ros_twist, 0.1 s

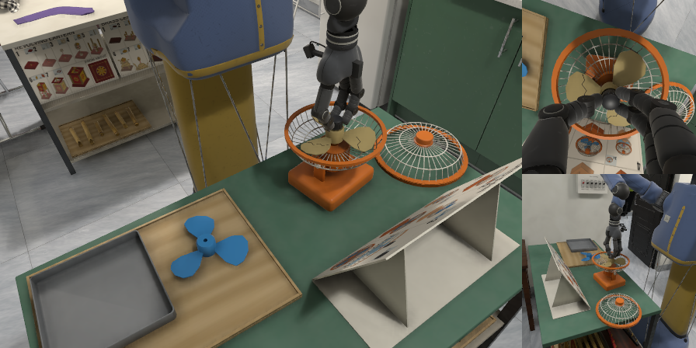R 573 14 204, 0 0 -100, -28 96 0, 19, tips 0 -21 176, 15 20 178, -15 21 177. Camera 1140 -468 755, -64 32 -70, 50 87 -5

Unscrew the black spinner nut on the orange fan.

twist: {linear: {x: 0.006, y: 0.002, z: 0.001}, angular: {x: 0.00, y: -0.05, z: 1.79}}
gripper: {position: 0.004}
thumb: {thumb_x: 0.000, thumb_y: 0.000, thumb_z: 0.000}
index: {index_x: 0.000, index_y: 0.000, index_z: 0.000}
middle: {middle_x: 0.000, middle_y: 0.000, middle_z: 0.000}
